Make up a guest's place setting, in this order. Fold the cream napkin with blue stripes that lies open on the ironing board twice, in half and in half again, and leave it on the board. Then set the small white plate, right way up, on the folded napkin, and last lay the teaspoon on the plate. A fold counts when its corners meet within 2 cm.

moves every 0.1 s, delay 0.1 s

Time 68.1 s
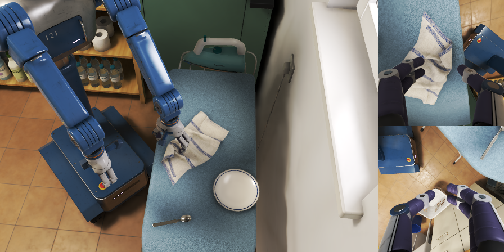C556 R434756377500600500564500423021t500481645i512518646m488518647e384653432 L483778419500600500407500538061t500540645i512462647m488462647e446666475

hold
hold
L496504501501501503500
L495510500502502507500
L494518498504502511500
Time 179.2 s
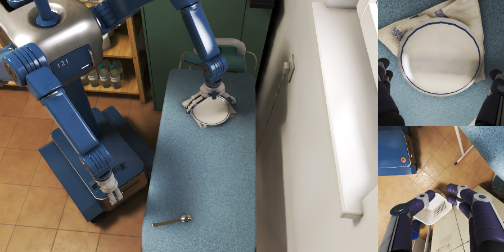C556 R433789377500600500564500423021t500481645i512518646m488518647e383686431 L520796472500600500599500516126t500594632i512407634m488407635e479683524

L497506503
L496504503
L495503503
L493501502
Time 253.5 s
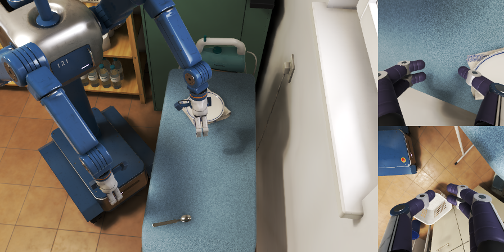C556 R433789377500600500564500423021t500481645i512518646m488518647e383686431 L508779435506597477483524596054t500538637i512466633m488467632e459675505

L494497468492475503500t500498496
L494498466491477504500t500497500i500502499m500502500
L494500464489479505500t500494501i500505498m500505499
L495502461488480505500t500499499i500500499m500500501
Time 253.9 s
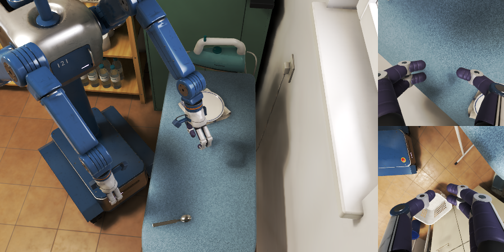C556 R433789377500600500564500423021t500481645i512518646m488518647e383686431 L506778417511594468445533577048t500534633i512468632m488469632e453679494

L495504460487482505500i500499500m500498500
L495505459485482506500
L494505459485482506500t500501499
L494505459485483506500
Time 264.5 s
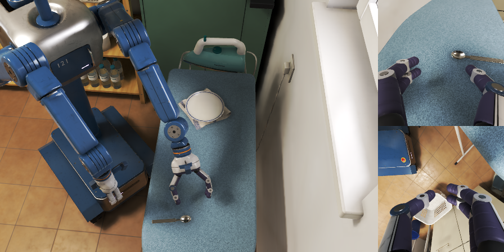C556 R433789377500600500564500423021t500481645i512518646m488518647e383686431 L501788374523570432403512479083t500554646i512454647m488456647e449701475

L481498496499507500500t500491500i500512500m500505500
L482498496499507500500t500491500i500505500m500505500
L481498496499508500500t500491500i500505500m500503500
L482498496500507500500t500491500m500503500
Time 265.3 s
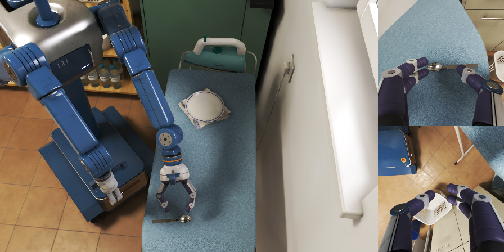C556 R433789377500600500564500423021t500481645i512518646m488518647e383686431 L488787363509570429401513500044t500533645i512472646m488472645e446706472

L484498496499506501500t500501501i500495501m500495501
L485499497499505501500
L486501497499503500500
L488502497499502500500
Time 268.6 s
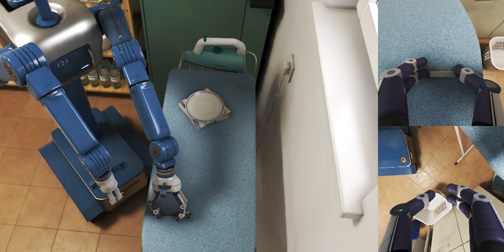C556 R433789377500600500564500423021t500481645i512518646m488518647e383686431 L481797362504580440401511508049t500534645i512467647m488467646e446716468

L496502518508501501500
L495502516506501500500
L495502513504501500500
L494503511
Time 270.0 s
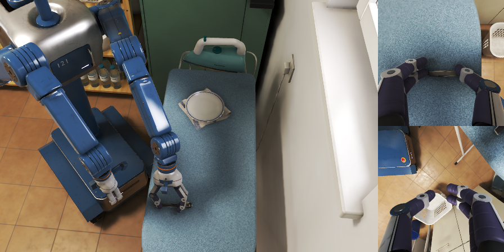C556 R433789377500600500564500423021t500481645i512518646m488518647e383686431 L482797371503588453401508510050t500534646i512467647m488467646e446712469

L499502526509501500500
L498501526508501500500
L497501525507500501500
L498501525506500501500t500500501
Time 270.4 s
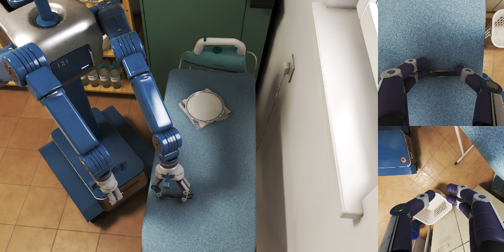C556 R433789377500600500564500423021t500481645i512518646m488518647e383686431 L483797379502593463401507511050t500535645i512467647m488467646e446709471

L498501525506501501500
L498501524505501501500
L499501523504501500500
L499501522503500500500
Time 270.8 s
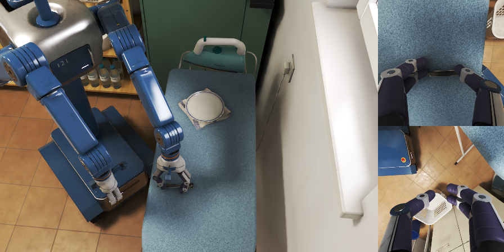C556 R433789377500600500564500423021t500481645i512518646m488518647e383686431 L484797389501596471401505512050t500534645i512467647m488467646e446702473

L499501523
L500501522501501500500
L500501520
L499501517
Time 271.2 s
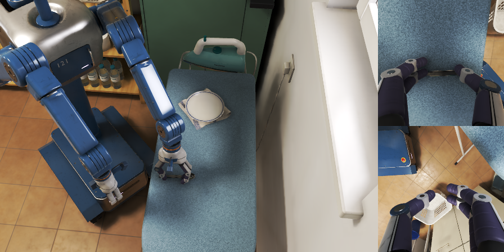C556 R433789377500600500564500423021t500481645i512518646m488518647e383686431 L485797398501596474401505512050t500534645i512467647m488467646e445696476

L499501512
L498501509
hold
hold
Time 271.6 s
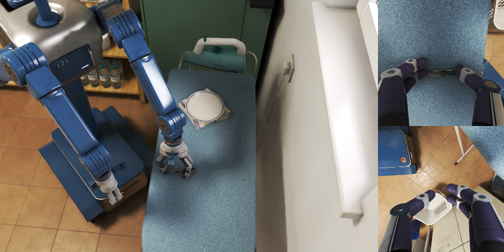C556 R433789377500600500564500423021t500481645i512518646m488518647e383686431 L486797402501597474401505512050t500534646i512467647m488467646e445694477

L498501502
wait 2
L498499501
L498497501
L498492501
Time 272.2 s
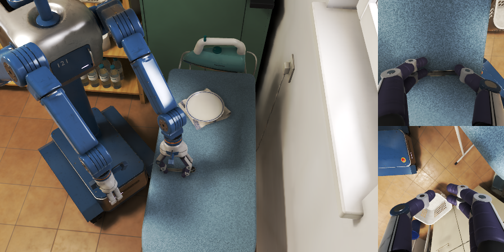C556 R433789377500600500564500423021t500481645i512518646m488518647e383686431 L486797403501597474401504512050t500534646i512467647m488467646e445694478

L498487502
L499482503
L500480503
L501482503
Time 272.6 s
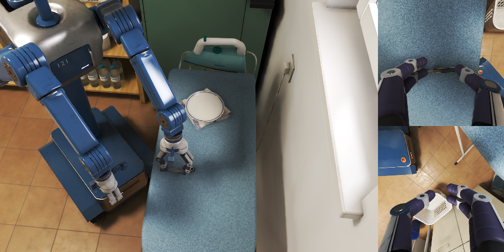C556 R433789377500600500564500423021t500481645i512518646m488518647e383686431 L487790403502597474401505512050t500535646i512467647m488467646e444690479

L502485503
L501488503
L499491503
L498495502
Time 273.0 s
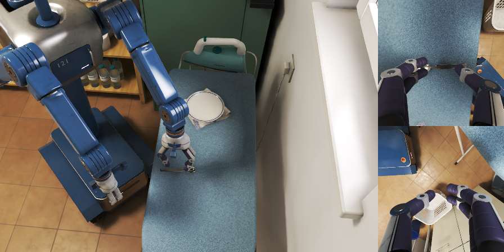C556 R433789377500600500564500423021t500481645i512518646m488518647e383686431 L488786404502597474401505512050t500535646i512467647m488467646e444688481

hold
hold
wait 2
Lt500502501i500498501m500498501
Lt500512503i500488503m500488503
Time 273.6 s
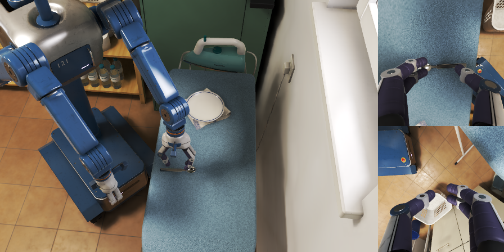C556 R433789377500600500564500423021t500481645i512518646m488518647e383686431 L488785404502597474401505512050t500535646i512467647m488467646e444688481

Lt500524503i500473503m500476503
Lt500534500i500469500m500465500
Lt500530497i500471497m500473498
Li500481496m500480496
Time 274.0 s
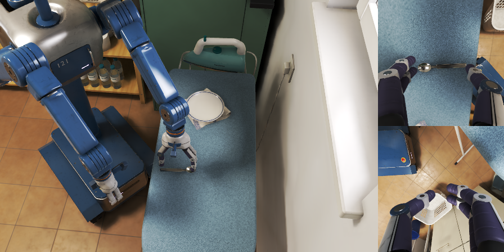C556 R433789377500600500564500423021t500481645i512518646m488518647e383686431 L488785404502597474401505512114t500567648i512436649m488435649e444688481

Lm500491498
Li500496499
hold
L497499502500502500500t500489500i500512500m500512500
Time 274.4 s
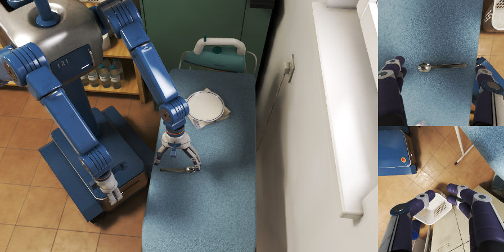C556 R433789377500600500564500423021t500481645i512518646m488518647e383686431 L488785404502597474401505512126t500575646i512426646m488426647e444688481

L498498502501505500500t500488500
L498498502501510499500t500489499i500511499m500510499
L499499502502515498500t500493499i500510499m500510499
L499499503503520498500t500494500i500512500m500511500
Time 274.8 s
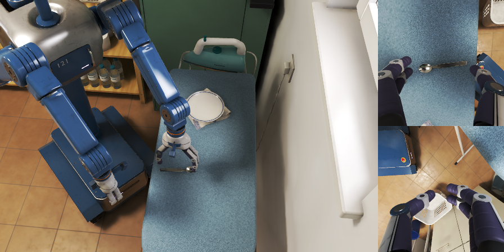C556 R433789377500600500564500423021t500481645i512518646m488518647e383686431 L488785404500597476403506523107t500563646i512439646m488439647e445688481

L499498503503525497500t500494500i500513500m500512500
L499498503504527497500t500494500i500513499m500512500
L499498502504528497500t500493500i500512494m500512496
L500498502504529496500t500492499i500513488m500512491
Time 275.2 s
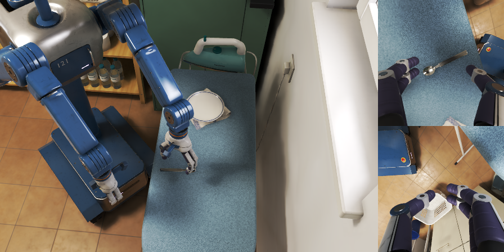C556 R433789377500600500564500423021t500481645i512518646m488518647e383686431 L489785404496598483421507561082t500554646i512457645m488455646e448692480

L499499503504528496500t500491500i500513486m500514485
L499499503504528497500t500491497i500511490m500511488
L499499503504528497500t500491493i500510495m500510492
L499498503504528496500t500491490i500509498m500510497
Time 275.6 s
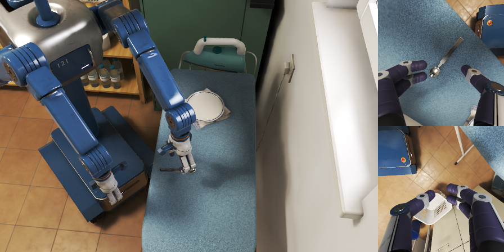C556 R433789377500600500564500423021t500481645i512518646m488518647e383686431 L490785405495599490449506586058t500545644i512470632m488469632e449695478

L498499504504528496500t500487486i500506499m500506499
L497499504504526497500t500489490i500505500m500505500
L497499505504522498500t500491494i500503500m500503500
L497501506503518499500t500494498m500503500
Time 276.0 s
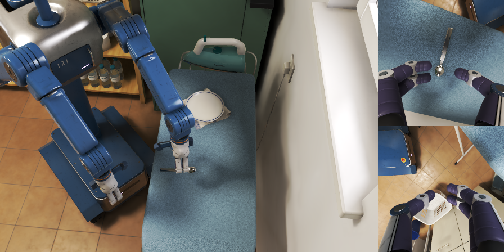C556 R433789377500600500564500423021t500481645i512518646m488518647e383686431 L490784405499600498491502600035t500530630i512478631m488477631e449699476

L497501506502512499500t500494500
L496501505502507499500m500500499
Lt500494499i500502499m500502499
Lt500497500i500500499m500501500
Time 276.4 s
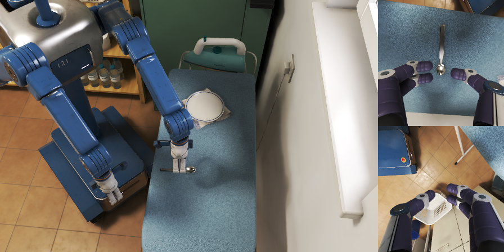C556 R433789377500600500564500423021t500481645i512518646m488518647e383686431 L491784405500600500503500600028t500524629i512479631m488479630e449700476

Lt500497499i500503499m500503500
Lt500500501i500499501m500499501
L496503506
L496505506t500501500
L496509506i500499500
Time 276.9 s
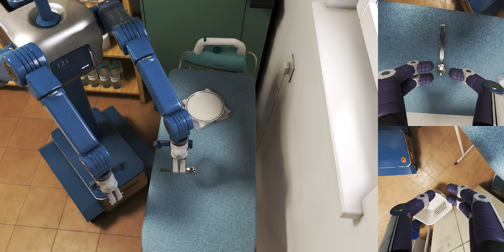C556 R433789377500600500564500423021t500481645i512518646m488518647e383686431 L491785405500600500503500600025t500522630i512480631m488479631e449700476

L495513506
L495517506500499501500
L495519506
L496520505500499500500
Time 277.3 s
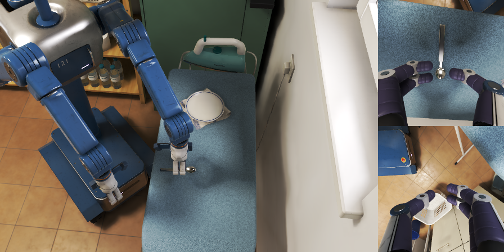C556 R433789377500600500564500423021t500481645i512518646m488518647e383686431 L490790406500600501502499600026t500522629i512479631m488479631e450702475

L496519505
L496516504
L496512504
L496510504
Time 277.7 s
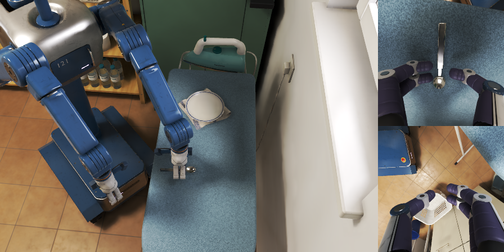C556 R433789377500600500564500423021t500481645i512518646m488518647e383686431 L490799406500600501501499600026t500522629i512479631m488479631e451706473

L496507504
L496505505
L497504505
hold
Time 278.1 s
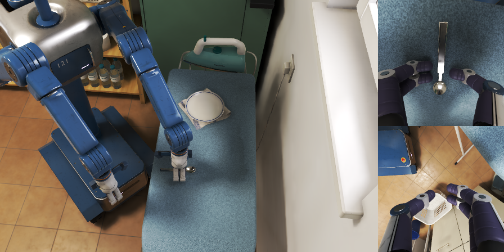C556 R433789377500600500564500423021t500481645i512518646m488518647e383686431 L490801406500600500501500600026t500522629i512479631m488479631e451708473

L496501505
hold
hold
Lt500495500i500505500m500505500
hold
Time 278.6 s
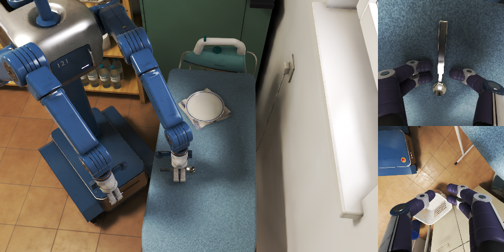C556 R433789377500600500564500423021t500481645i512518646m488518647e383686431 L490802406500600500501500600026t500522629i512479631m488479631e451708473

Lt500495500i500505500m500505500
L496501505t500497500i500505500m500505500
Lt500498500i500505500m500505500
Lt500498500i500505500m500505500
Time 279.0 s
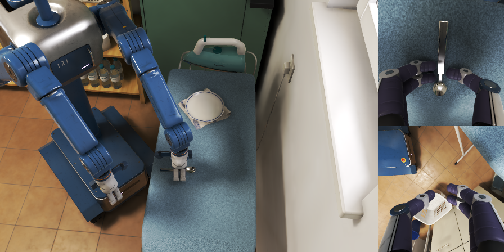C556 R433789377500600500564500423021t500481645i512518646m488518647e383686431 L490802406500600500501500600015t500517629i512485631m488485631e451708473

Lt500497500i500505500m500505500
Lt500496500i500505500m500505500
Lt500496500i500505500m500505500
Lt500501500i500502500m500505500
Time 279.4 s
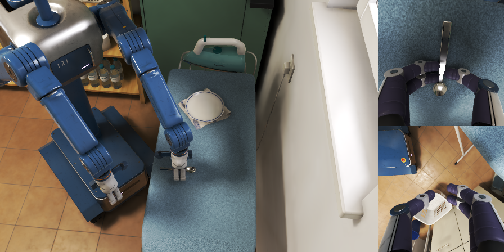C556 R433789377500600500564500423021t500481645i512518646m488518647e383686431 L490802406500600500501500600006t500514630i512490631m488491631e451708473

Lt500500499i500501500m500500499
Lt500498498i500502498m500501499
Lt500496498i500502498
Lm500502499
hold
Li500503499
L496499505
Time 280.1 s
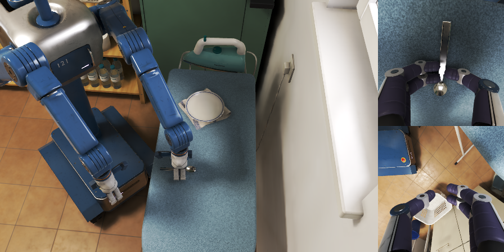C556 R433789377500600500564500423021t500481645i512518646m488518647e383686431 L490802406500600500501500600006t500514629i512491630m488492630e451708473

L496496505
L496494505
L496493505
L496492505
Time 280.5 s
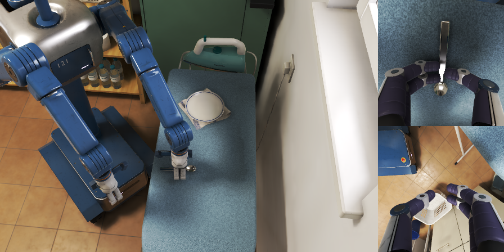C556 R433789377500600500564500423021t500481645i512518646m488518647e383686431 L490800406500600500501500600005t500514629i512490631m488493630e451707473

L496490505
L496488505
L495485505
L495484505
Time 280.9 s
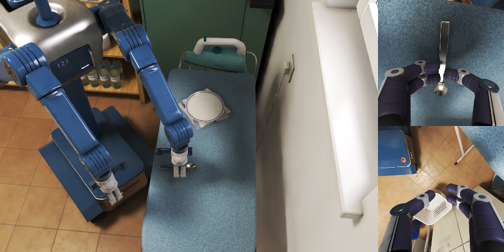C556 R433789377500600500564500423021t500481645i512518646m488518647e383686431 L491795406500600500501500600005t500514629i512490631m488493630e450704474

L496485506
L496491506
L496496506
hold
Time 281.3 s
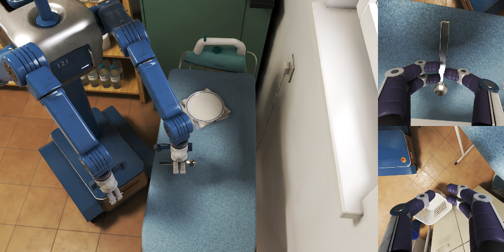C556 R433789377500600500564500423021t500481645i512518646m488518647e383686431 L490790406500600500501500600005t500514629i512490631m488493630e449701475

hold
L499499509500500500500
L502498515
L505498524
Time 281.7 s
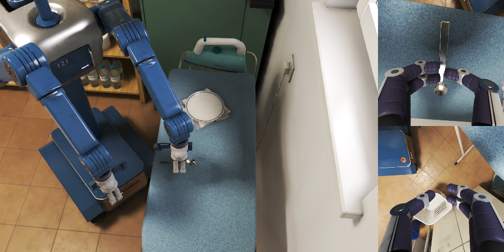C556 R433789377500600500564500423021t500481645i512518646m488518647e383686431 L491789408500600500501500600005t500514629i512490631m488493630e450699476

L509497533499500500500
L513496541
L516496546
L517496548
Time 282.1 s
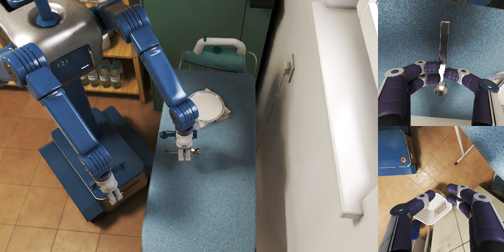C556 R433789377500600500564500423021t500481645i512518646m488518647e383686431 L496789422500600499501501600005t500514629i512490631m488493630e453688485

L517496549
L517496549
L517496549
L518495549
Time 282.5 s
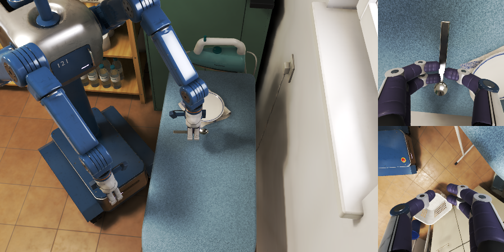C556 R433789377500600500564500423021t500481645i512518646m488518647e383686431 L503788440499600499501501600005t500514629i512490631m488493630e458681495

L518495550
L518496550
L517497548
L516501544
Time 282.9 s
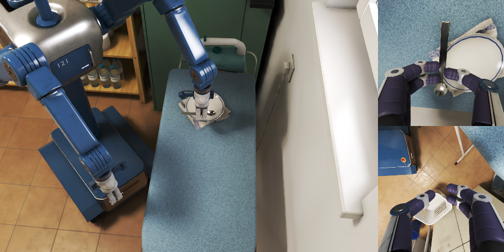C556 R433789377500600500564500423021t500481645i512518646m488518647e383686431 L511787462499600498501502600005t500514629i512490631m488493630e470676519

L514505538
L509510527502499499500
L506514517
L503516510
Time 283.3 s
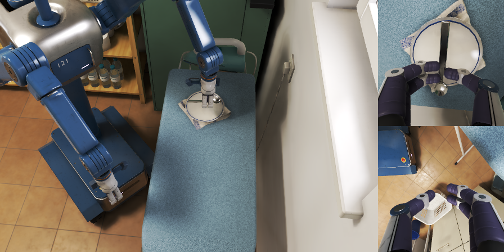C556 R433789377500600500564500423021t500481645i512518646m488518647e383686431 L516790475499600499501501600005t500514629i512490631m488493630e477679530

L500515506
L499512504
L499509504
L499505504
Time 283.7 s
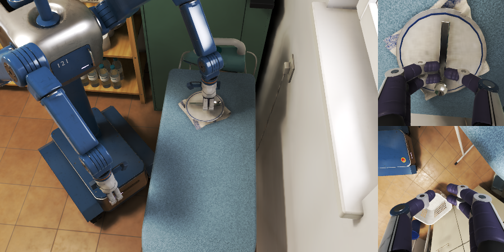C556 R433789377500600500564500423021t500481645i512518646m488518647e383686431 L517796476500600500501500600005t500514629i512490631m488493630e479682528

L499503503
hold
hold
hold
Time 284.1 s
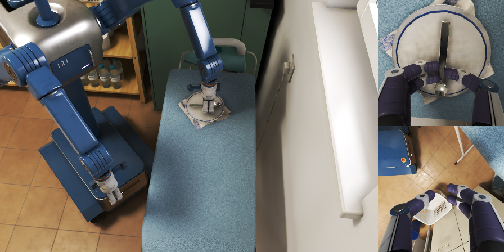C556 R433789377500600500564500423021t500481645i512518646m488518647e383686431 L517798476500600500501500600005t500514629i512490631m488493630e479683527

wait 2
L499501504t500499499i500502499m500501499
L499502504t500499500i500501500m500501500
L499502504t500502500i500498500m500498500
L499501504t500504500i500495500m500495500
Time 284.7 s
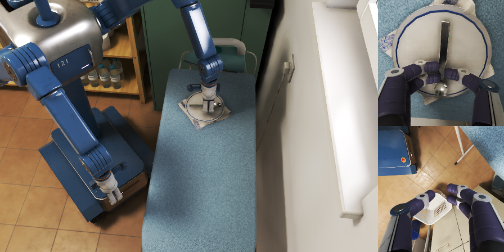C556 R433789377500600500564500423021t500481645i512518646m488518647e383686431 L517799476500600500501500600005t500514629i512490631m488493630e480683527

L499497504t500510500i500489500m500487500
L499492504i500489500m500487500
L499485504t500504500i500493500m500492500
L499480505i500498500
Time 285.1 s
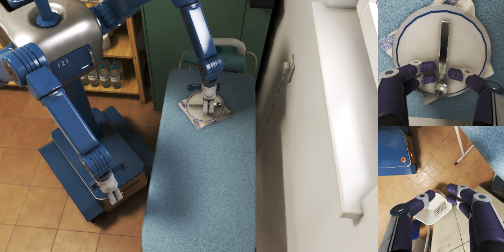C556 R433789377500600500564500423021t500481645i512518646m488518647e383686431 L517797476500600500501500600025t500522629i512481631m488481630e479681528

L497474508501500500500t500498500
L496470512503499501500
L493468517505499503500
L491468522506500504500
